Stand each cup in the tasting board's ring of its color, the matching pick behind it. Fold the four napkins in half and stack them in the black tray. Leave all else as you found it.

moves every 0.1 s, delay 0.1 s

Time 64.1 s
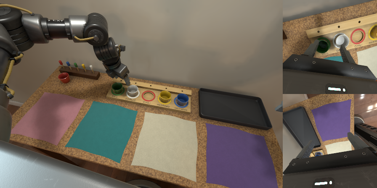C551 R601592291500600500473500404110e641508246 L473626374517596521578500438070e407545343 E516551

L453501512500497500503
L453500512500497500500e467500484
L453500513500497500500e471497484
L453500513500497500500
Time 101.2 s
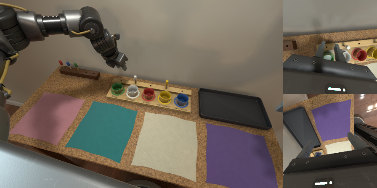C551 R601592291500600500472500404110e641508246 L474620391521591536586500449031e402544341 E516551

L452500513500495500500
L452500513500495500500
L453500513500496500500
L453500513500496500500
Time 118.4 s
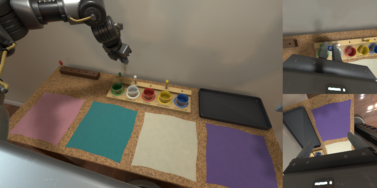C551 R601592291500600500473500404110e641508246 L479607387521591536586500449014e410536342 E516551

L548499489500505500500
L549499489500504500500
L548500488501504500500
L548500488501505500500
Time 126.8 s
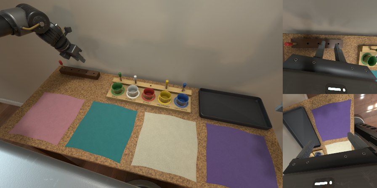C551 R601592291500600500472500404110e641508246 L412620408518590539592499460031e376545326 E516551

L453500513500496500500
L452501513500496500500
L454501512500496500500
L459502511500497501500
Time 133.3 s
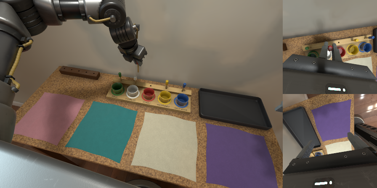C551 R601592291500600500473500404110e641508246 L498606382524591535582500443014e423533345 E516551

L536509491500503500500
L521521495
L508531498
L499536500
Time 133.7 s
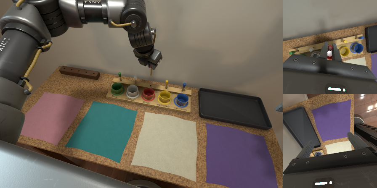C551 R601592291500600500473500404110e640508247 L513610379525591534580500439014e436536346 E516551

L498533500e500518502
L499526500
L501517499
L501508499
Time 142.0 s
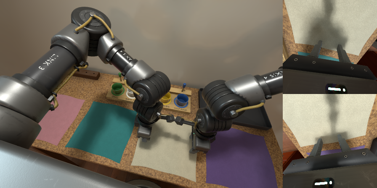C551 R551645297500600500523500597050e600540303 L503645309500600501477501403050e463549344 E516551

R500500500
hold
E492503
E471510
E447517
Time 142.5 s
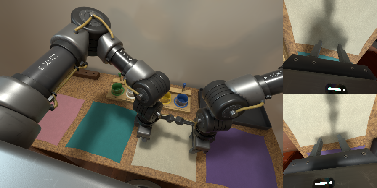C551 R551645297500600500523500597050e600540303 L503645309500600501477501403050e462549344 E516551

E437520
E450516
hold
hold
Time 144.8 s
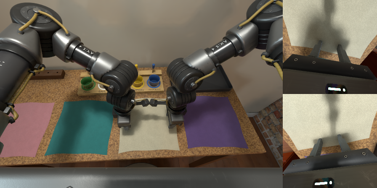C556 R530648311500600500496500600050e576543330 L482648309500600500504500400050e434551332 E500556

hold
hold
R500502501500500500495 L499503500500500500495
hold
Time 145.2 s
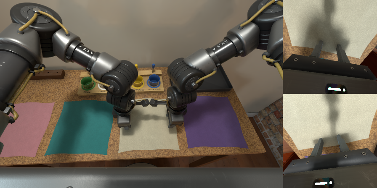C556 R530648310500600500496500600046e577544330 L482648309500600500504500400045e434551332 E500556

R501502501500500500494 L499503500500500500494
hold
R501502500500500500494 L499503501500500500494
hold
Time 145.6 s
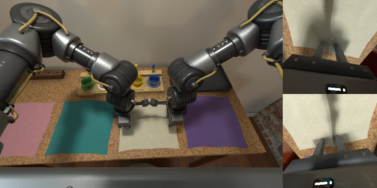C556 R530648311500600500496500600036e577544330 L482648309500600500504500400036e433551332 E500556

hold
R500502501500500500495 L500503500500500500494
hold
R500502501500500500494 L500503500500500500494
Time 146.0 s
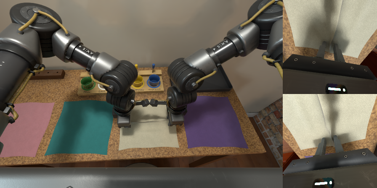C556 R530648310500600500496500600026e577544330 L482648309500600500504500400025e433551332 E500556

hold
R500502501500500500495 L499503501500500500495
hold
R501502501500501500494 L499503501500499500494
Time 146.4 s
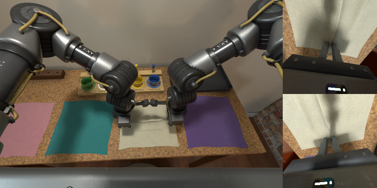C556 R530648310500600500496500600016e577544330 L482648309500600500504500400016e434551332 E500556

hold
R501502500500500500500 L499503501500500500500
hold
R501502500500500500497 L499503501500500500497
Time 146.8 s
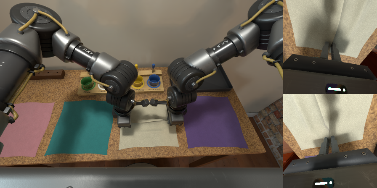C556 R530648311500600500496500600011e577544330 L482648309500600500504500400011e433551332 E500556

L499503501500500500497
L499503501500500500497
hold
hold
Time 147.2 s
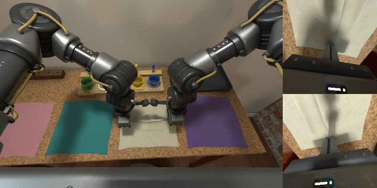C556 R530648311499600500496500600006e577544330 L482648309500600500504500400002e433551332 E500556

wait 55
L500502501
R501500499 L500501500
R501497499 L499498500
R500493499500500499495 L499493501
R500489500 L500489501
R499487500 L500487500
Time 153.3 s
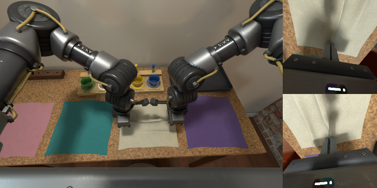C556 R530646310500600500496500600005e577542329 L482646309500600500504500400002e433550331 E500556

R500487500 L500488499e503486499
R501488500 L500488500e502485499
R501488500 L500488500e500488499
R500488500 L500487500
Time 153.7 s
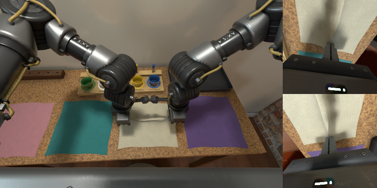C556 R531642310500600500496500600002e577538329 L482642309500600500504500400002e433545331 E500556

R499488500 L500488499
R499490499 L500490499
R500493500 L500494500
L500497500
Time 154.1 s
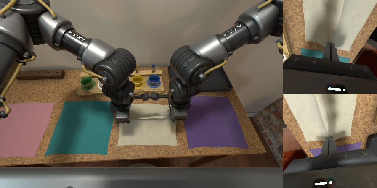C556 R531637310500600500496500600002e578533328 L482636309500600500504500400002e433541331 E500556

hold
hold
L500500500
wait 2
R500498500 L500498500
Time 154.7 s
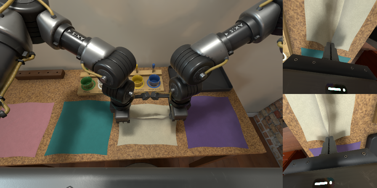C556 R531636310500600500496500600002e578533328 L482636309500600500504500400002e433540331 E500556

R500496500 L500496500
R500491500e501489498 L500491500
R500486499e502485497 L500487500
R500482499e503482496 L500482500
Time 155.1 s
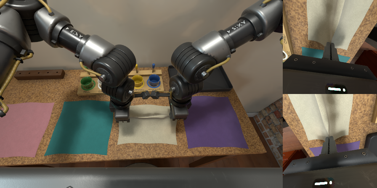C556 R531634310500600500496500600002e578531327 L482634309500600500504500400002e432538331 E500556

R500481499e503482495 L500481499
R500480501e504481494 L500480500
R500480502e505481494 L500480501
R500480503e506482494 L499480503
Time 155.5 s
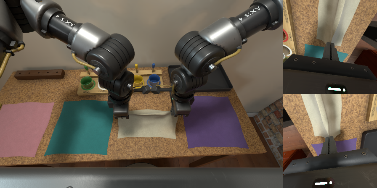C556 R531626310500600500496500600002e579523325 L482626309500600500504500400002e431532330 E500556

R500481505e507483494 L500481505
R500481506e506484493 L500481507
R499481507e505484493 L500481508
R499481508e506485493 L500481508
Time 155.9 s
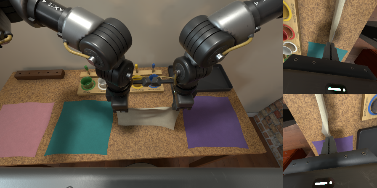C556 R531618312500600500496500600002e581516323 L482618311500600500504500400002e429525328 E500556

R499482508e506485493 L499481507
R500483507 L499483507
R500485506 L500485506
R500490504 L500490504
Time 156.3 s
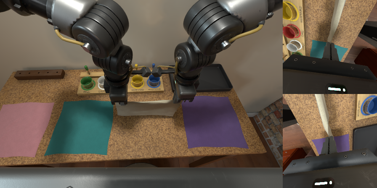C556 R530611316500600500496500600002e583511320 L482610314500600500504500400002e426519326 E500556

R500495503 L500495502
R500498501 L500498502
hold
hold
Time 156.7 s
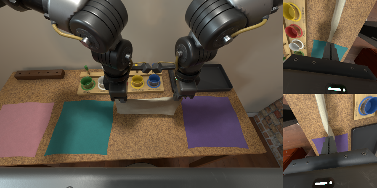C556 R530609316500600500496500600002e584509318 L482608315500600500504500400002e426517325 E500556

hold
hold
L500500499
hold
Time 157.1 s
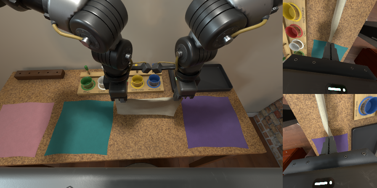C556 R530609316500600500496500600002e584509319 L482608315500600500504500400002e426517325 E500556

L500500499
hold
hold
hold
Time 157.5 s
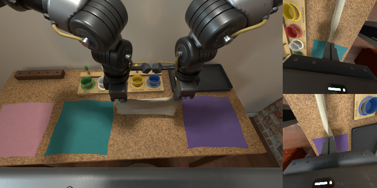C556 R530609316500600500496500600002e584509318 L482608315500600500504500400002e426517325 E500556

hold
B500500499
B502500491
B505500477
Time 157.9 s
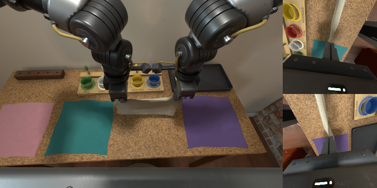C556 R530609316500600500496500600002e584509319 L482608315500600500504500400002e425517325 E500556

B508500461
B511499447
R503500501 L503500501 B513499438
B514499433
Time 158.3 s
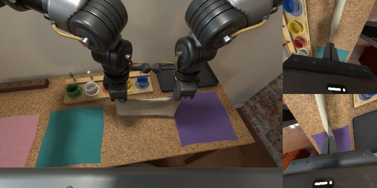C556 R531609316500600500496500600002e581509320 L482608315501600500504500400002e423517323 E500556

B514499433
B513499435
B512499442
B510499454
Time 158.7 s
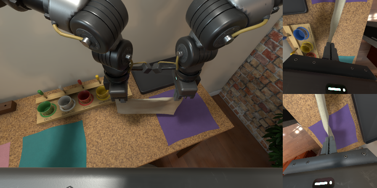C556 R531609316500600500496500600002e582509319 L482608315500600500504500400002e423517323 E500556

B507500468
B503500484
R497499499 L497500499
hold
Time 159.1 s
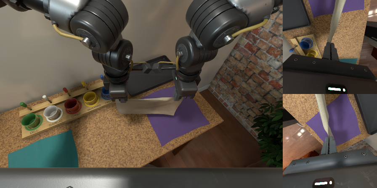C556 R530609316500600500496500600002e584509318 L482608315500600500504500400002e425517325 E500556

hold
L501500500
hold
hold
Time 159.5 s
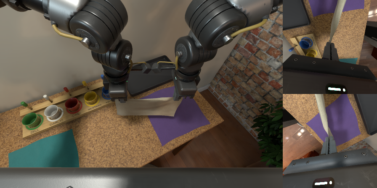C556 R530608316500600500496500600002e584509318 L482609315500600500504500400002e426517325 E500556

hold
hold
hold
hold
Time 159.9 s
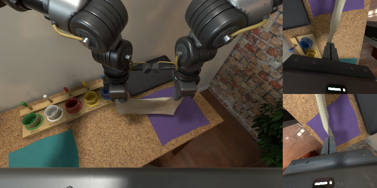C556 R530608317500600500496500600002e584509319 L482608315500600500504500400002e426517325 E500556

hold
hold
hold
hold
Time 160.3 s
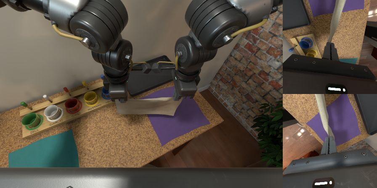C556 R530608317500600500496500600002e584509318 L482608315500600500504500400002e426517325 E500556

hold
hold
hold
hold
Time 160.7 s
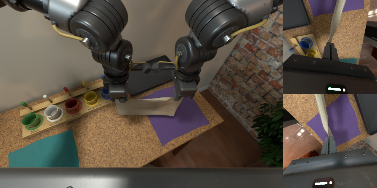C556 R530608317500600500496500600002e584509318 L482609315500600500504500400002e426517325 E500556

hold
hold
R501500502 L501500501
R502499505501499500500 L502499503501499500500
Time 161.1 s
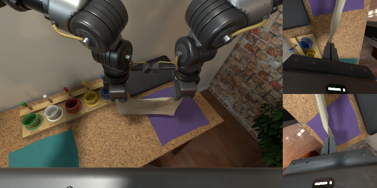C556 R530608317500600500496500600002e584509318 L482608315500600500504500400002e426517325 E500556

R504499513502497500500 L504499508502497500500e506492497
R506498522503495500500 L507498514503495500500e510486495
R508497529503494500500 L509497518503494501500e512488496
R509497533504493501500 L510497521504493501500e512494498
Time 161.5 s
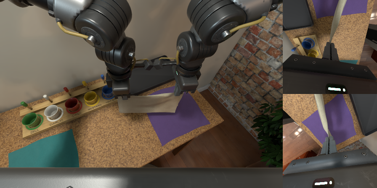C556 R532608321500600502492498600002e586509318 L483608318500600503507502400002e428514325 E500556

R509497535505492501500 L511497522504492501500e511498500
R510497535505492501500 L511497523505492500500e513498499
R509497535505492501500 L512497522505493500500
R509497534505493501500 L512497522505493501500
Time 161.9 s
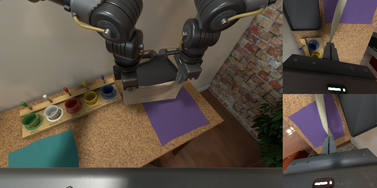C556 R536607337498600508481491598002e590509317 L488607328498600509519509402002e433513324 E500556

R509497534505493501500 L512496522505492501500
R508496535505492501500 L512497522505492501500
R508496535505492501500e504501499 L512497522505492501500
R507497534505493501500e503501500 L511497522504493501500e521494495
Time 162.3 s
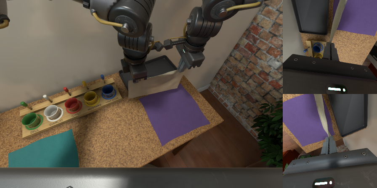C556 R539606349496599514472486595002e593511317 L493606335496599514528514405002e439512323 E500556

R505497534505494502500e502503501 L509497523504493502500e522489493
R503498533505494502500 L507497524505494502500e519493494
R499499532505496502500 L501498526505496502500e512499497
R493500531505497502500 L495500527505497502500e504502500
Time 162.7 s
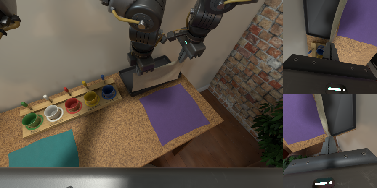C556 R542605365492598520463479590002e593512317 L497605346492598520537521410002e448510322 E500556

R489500531505498502500 L491501528505498502500e502502501
R488500530505498502500 L489501527505499502500e502502501
R488500529506499502500 L490500527505499502500
R489500529506499502500 L490500527506499502500
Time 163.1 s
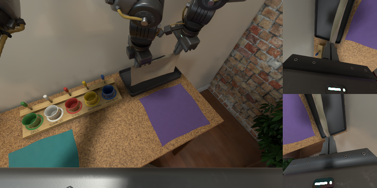C556 R538605377488596525461472588002e590515320 L494605357488596526539528412002e450511321 E500556

R489500529505499502500 L491500528506499502500
R489500529505499502500 L490500528505499502500
R488501529505499503500 L490501528505498502500
R489501529505499503500 L489502526505498502500
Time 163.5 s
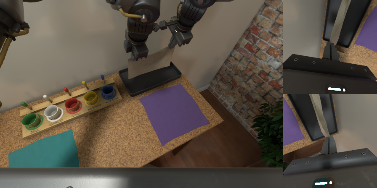C556 R533605389485594532460465585002e584519323 L490605369485594532539535415002e450513322 E500556

R491505526505499502500 L491505523504499502500
R492507522504499501500 L492507520503500502500
R493512516503500501500 L493511516503500501500
R494514513502500501500 L494515513
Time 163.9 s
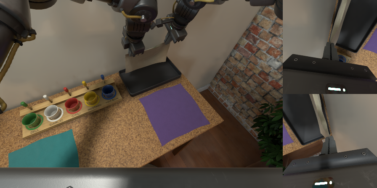C556 R530607399483591537460460582002e578524326 L486607378482592536539540417002e451517323 E500556

R495515510 L495515511
R495512509 L496513509501500501500
R497509506 L497508505
R498504503501500500500 L499504502
